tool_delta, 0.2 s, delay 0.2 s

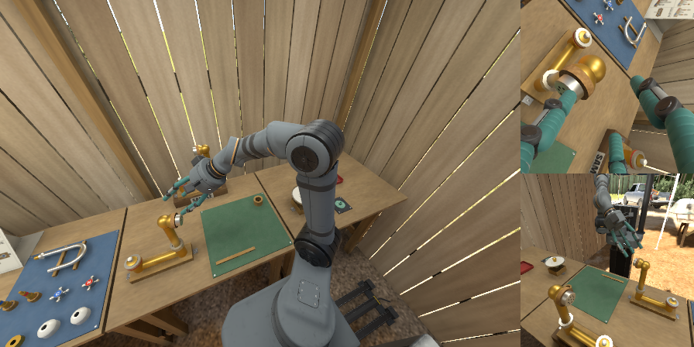R -288 477 398, -74 67 -5, -63 -72 -28, 71. Base. Camera 814, 0 66 75, 100 0 0

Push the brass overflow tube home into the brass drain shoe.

R493519505526516435500 B500500500
